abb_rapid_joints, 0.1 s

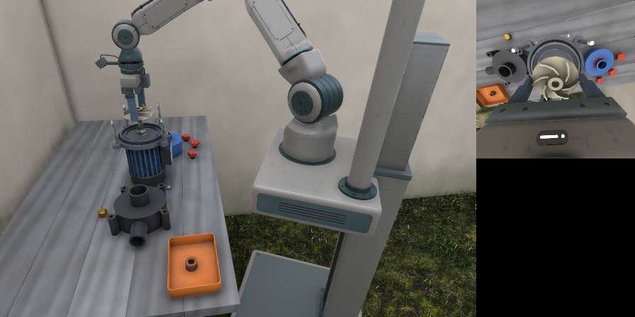R joints 30 39 49 97 -33 60 11, 585 39 1017, 0 0 -100, 33 -95 0, 92. Torso joints 560. Base. Camera 33 814 1401, 24 -82 -52, -96 -29 2
MoveAbsJ [29.7,39.2,48.8,96.8,-33.2,59.6,11.1], vmax, fine, tool0;
g_MoveTo 92.2;
Set_torso [560.4];
Set_base [0.0,0.0,0.0];

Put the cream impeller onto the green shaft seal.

MoveAbsJ [29.5,39.5,48.4,97.3,-33.6,58.8,11.4], vmax, fine, tool0;
g_MoveTo 83.0;
